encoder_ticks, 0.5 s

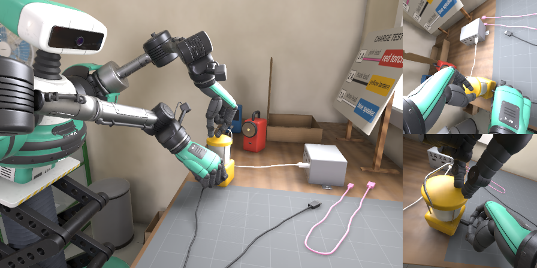R joints 130 35 -114 116 -122 60 -66, 563 -14 21, 6 33 -94, 97 -23 -2, 0, tips 16 38 105, 19 54 107, 7 45 63, -11 43 56, -22 42 51. L joints 139 10 -106 78 96 -102 96, 568 25 148, -26 4 -97, -76 -63 18, 0, tips 15 -37 125, 16 -58 125, 6 -44 74, -10 -40 66, -21 -39 59. Torso joints 103. Base. Camera 671 -645 351, -19 94 -29, 98 20 -1
3523,2443,750,3369,665,2736,1299,0,16,38,105,19,54,107,7,45,63,-11,43,56,-22,42,51,3631,2164,843,2936,3144,887,3139,0,15,-37,125,16,-58,125,6,-44,74,-10,-40,66,-21,-39,59,103,0,0,2048

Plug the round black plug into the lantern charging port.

3523,2437,753,3360,670,2732,1292,0,21,60,89,24,31,90,7,45,63,-11,44,56,-22,42,51,3620,2165,838,2941,3145,894,3141,4,15,-37,125,15,-67,128,6,-44,74,-10,-41,66,-21,-39,59,102,0,0,2048
